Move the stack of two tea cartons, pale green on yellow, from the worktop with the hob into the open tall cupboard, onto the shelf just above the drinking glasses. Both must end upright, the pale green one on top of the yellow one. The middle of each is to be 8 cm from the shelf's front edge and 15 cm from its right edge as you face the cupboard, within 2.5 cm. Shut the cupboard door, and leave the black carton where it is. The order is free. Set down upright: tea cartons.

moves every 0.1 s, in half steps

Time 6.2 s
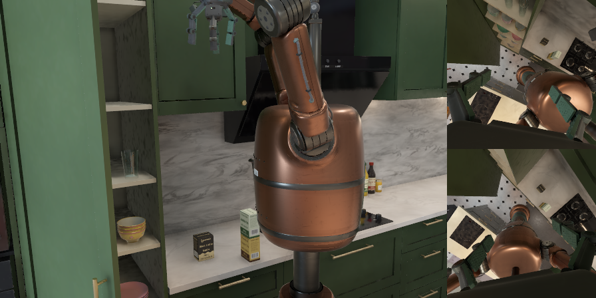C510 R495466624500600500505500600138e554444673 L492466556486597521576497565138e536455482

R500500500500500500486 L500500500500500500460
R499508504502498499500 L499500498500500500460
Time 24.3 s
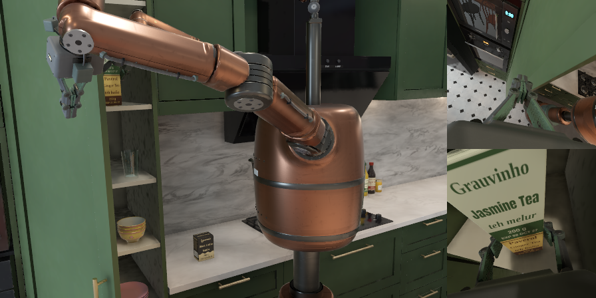C510 R388490630439557554566500575085e496474646 L414509465462570560580492560000e514498456

hold
hold
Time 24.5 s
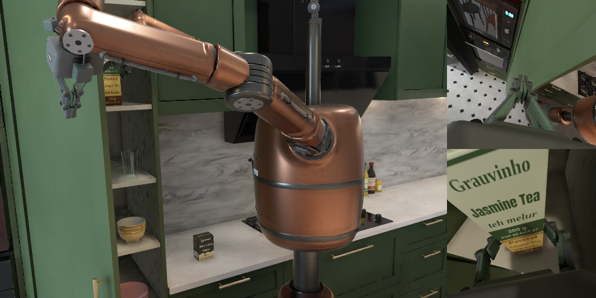C510 R388490630439558554566500575095e496474645 L414509465462570560580492560000e514498456

hold
hold
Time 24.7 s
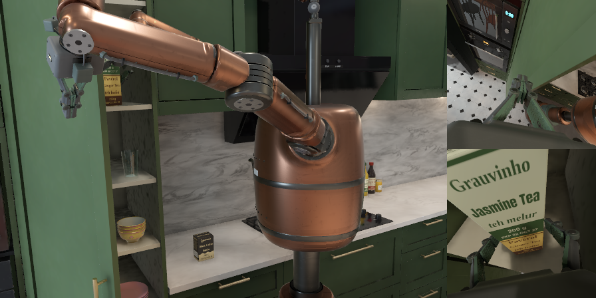C510 R388490630439558554566500575114e496474645 L414509465462570560580492560000e514498456

hold
hold
R504500499
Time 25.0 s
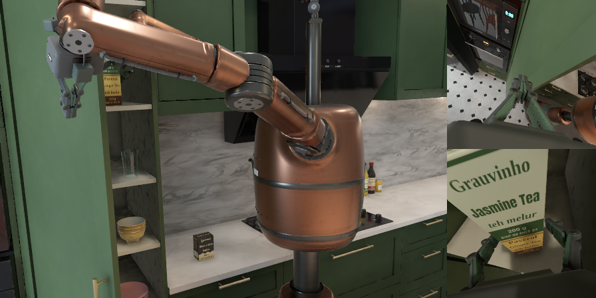C510 R388490630439558554566500575114e496474645 L414509465462570560580492560000e514498456

R510500494
R519502482499500498500
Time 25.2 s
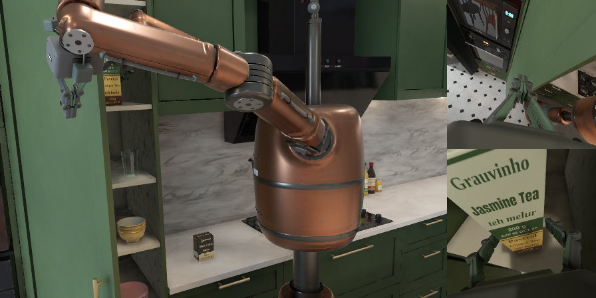C510 R389490629439558554566500575114e496474645 L414509465462570560580492560000e514498456

R530504468
R540506448497498495500
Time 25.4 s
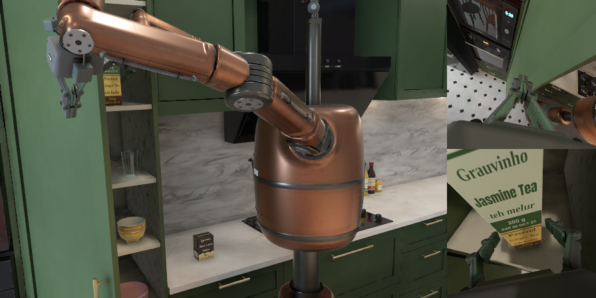C510 R392491626439558554566499575114e497473645 L414509465462570560580492560000e514498456

R545508427499496496500
R546510412499494494500
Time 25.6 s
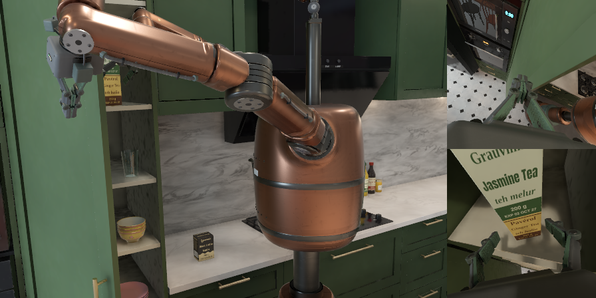C510 R395491621439560553565499576114e498472643 L414509465462570560580492560000e514498456

R545512410499492494500
R537510425499492494500
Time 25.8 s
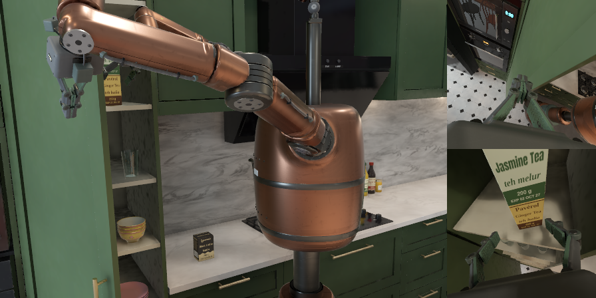C510 R400492611439561551563498578114e498471640 L414509465462570560580492560000e514498456

R527508449499494496500
R517504473
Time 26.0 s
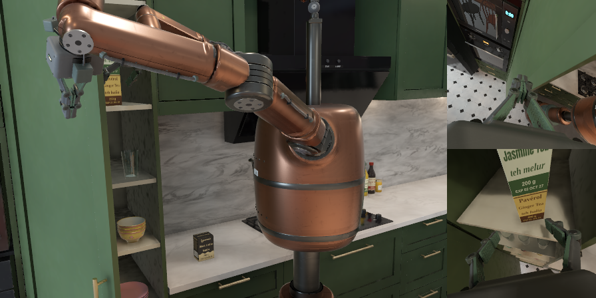C510 R402493606439561550561497579114e499471637 L414509465462570560580492560000e514498456

hold
hold
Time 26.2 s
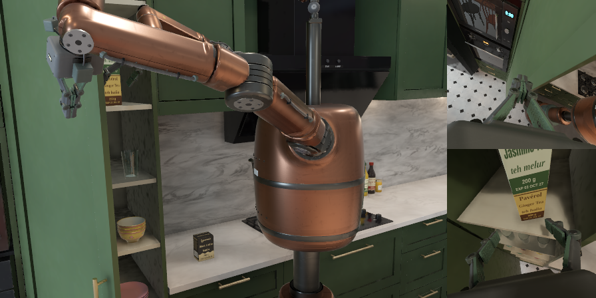C510 R403493605439562550561497579114e499471637 L414509465462570560580492560000e514498456

hold
hold
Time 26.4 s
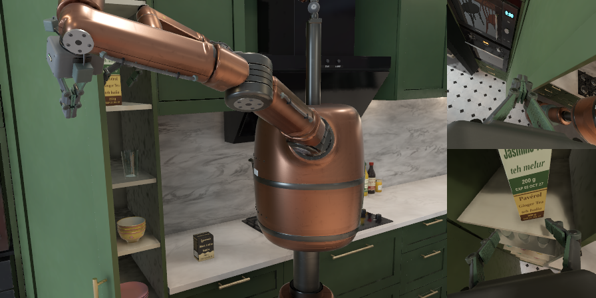C510 R403493605439562550561497579114e499471637 L414509465462570560580492560000e514498456

R507504496500496498500 L502498511500502500500
R519508490503494497500 L500498525502506499500
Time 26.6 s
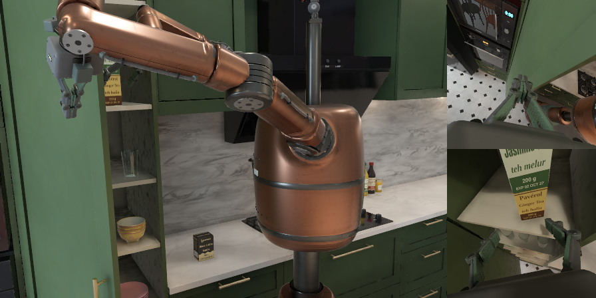C510 R403494605439562549560496580114e499471637 L414509466462570561580492559000e514498456

R540518481504488493500 L500496551503512497500
R560526473507486487500 L499496570506516493500
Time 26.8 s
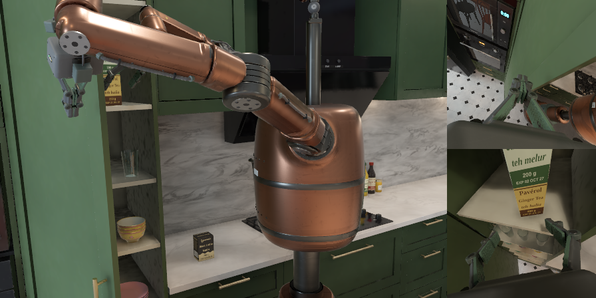C510 R406495603438562548558495581114e500470638 L414508469464570562582491557000e513498456

R580536468508480483500e522476530 L502496577506516493500
R595542466511476482500e523476532 L505496571506516493500
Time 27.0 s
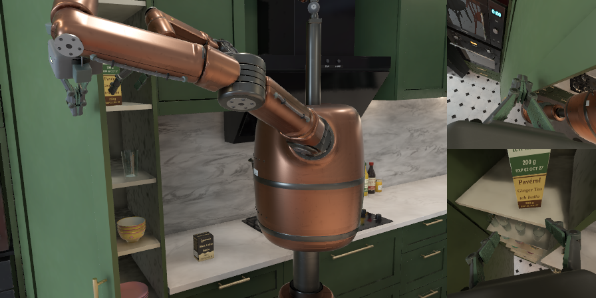C510 R414499600438564546551488585114e501468641 L414508477471569566585487551000e510497458

R607544466511474482500 L510496558503514495500
R615546468511474482500 L515494549503510497500
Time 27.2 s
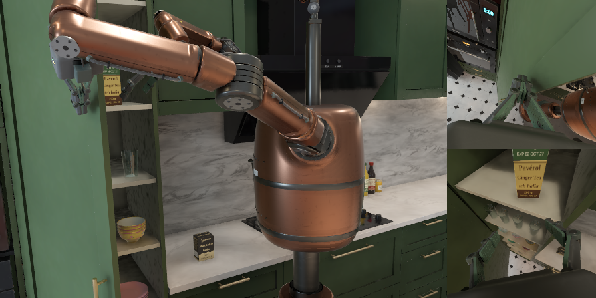C510 R424503596438566543543483589114e504466645 L415508483475569568587485547000e509497459

R613546474509474482500 L519496542501508496500
R612546478509474482500 L523498539501508496500e516488494
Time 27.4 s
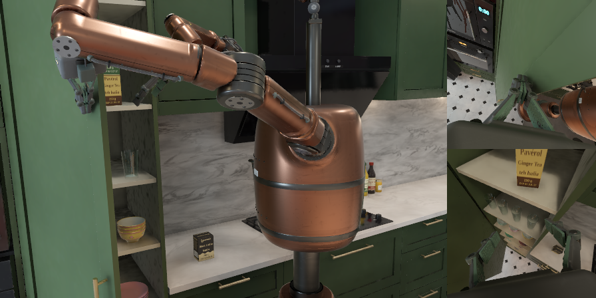C510 R434507594438567540534478591114e505464648 L416508486477569568587484546000e510497459

R612546478508474483500 L530498544499510494500
R615548483510474484500 L535498552499510494500
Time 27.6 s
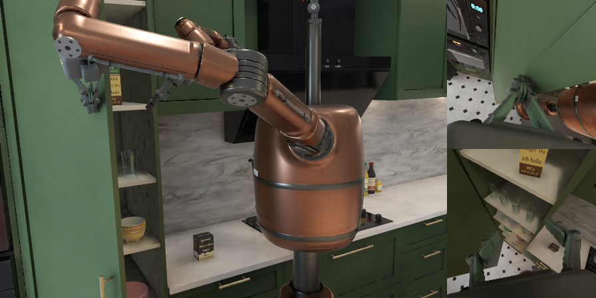C510 R442511592438569537527475593114e507463652 L418508489479569569588483544000e511496458

R617546485508476485500 L540498563498512493500
R612546486508476485500 L544498573496512493500
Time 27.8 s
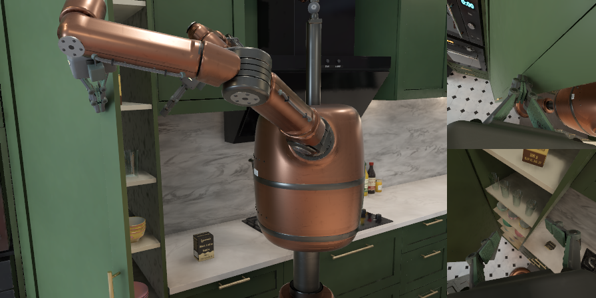C510 R455516590437570533516470594114e508462654 L422508495484571569590481540000e513495458

R601540490508480485500e513490507 L548498588496514493500
R586534492509482488500 L550498599496514493500
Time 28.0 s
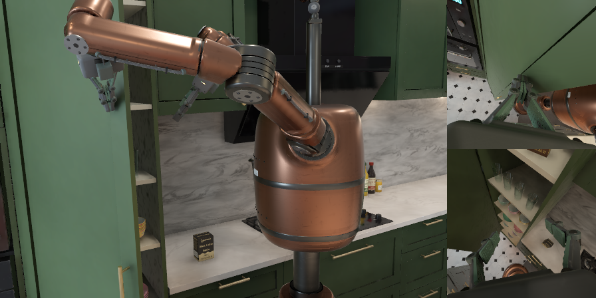C510 R464520589438572531509467594114e509461655 L426508503489572568591479537000e515493457

R563524495506488491500 L548498606496514493500
R542516498503492495500 L544498607493512494500e506478510
